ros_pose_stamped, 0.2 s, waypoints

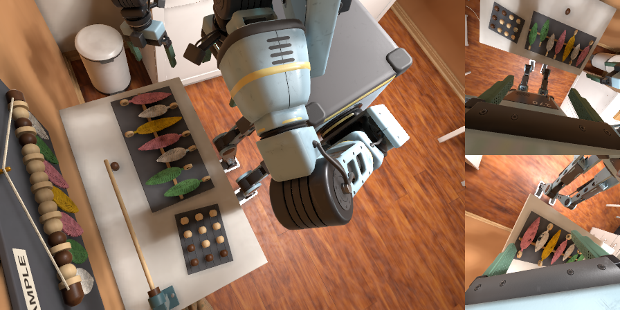R 324 -290 174, -15 28 -95, -60 74 32, 110. L 299 -12 420, 0 0 -100, 0 -100 0, 110. Base. Camera 549 265 919, -34 -22 -92, -84 51 19
right_pose: {position: {x: 0.3237, y: -0.2899, z: 0.1743}, orientation: {x: 0.325, y: -0.932, z: -0.161, w: 0.025}}
right_gripper: {position: 0.1100}
left_pose: {position: {x: 0.2987, y: -0.0124, z: 0.4198}, orientation: {x: -1.000, y: 0.000, z: 0.000, w: 0.000}}
left_gripper: {position: 0.1100}
base: {forward: 0.0000, left: 0.0000, turn_left: 0.000}

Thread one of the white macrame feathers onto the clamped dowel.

right_pose: {position: {x: 0.3226, y: -0.2691, z: 0.1593}, orientation: {x: 0.249, y: -0.956, z: -0.148, w: 0.050}}
left_pose: {position: {x: 0.2988, y: -0.0123, z: 0.4197}, orientation: {x: -1.000, y: 0.000, z: 0.000, w: 0.000}}
